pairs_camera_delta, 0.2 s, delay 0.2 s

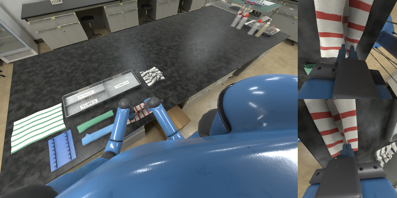R -16 60 844, -22 16 96, -47 -88 5, 2. L -145 156 817, 3 55 84, 51 71 -48, 15. Base. Head -21 59. Camera 1590, 0 -51 -86

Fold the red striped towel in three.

R: position x=+0 y=+0 z=+0 rotation rx=+0.1 ry=+0.0 rz=+0.0 grip=-2 | L: position x=-2 y=-2 z=+1 rotation rx=+1.5 ry=-0.7 rz=+0.4 grip=-6 | base forward=+0 left=+0 turn_left=+0.0
